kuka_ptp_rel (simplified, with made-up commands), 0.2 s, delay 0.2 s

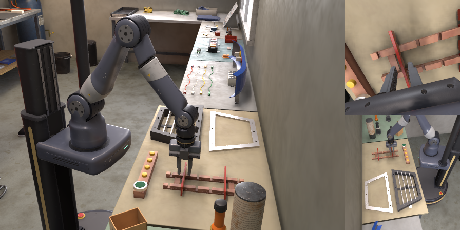R joints -3 40 99 0 41 76, 471 19 841, 0 -1 -100, 96 29 0, 26. Torso joints 486. Camera 864 -978 1579, -37 82 -43, 91 42 2

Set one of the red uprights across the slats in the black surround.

PTP_REL {A1 -0.01, A2 0.17, A3 -0.01, A4 0.00, A5 -0.17, A6 0.02}
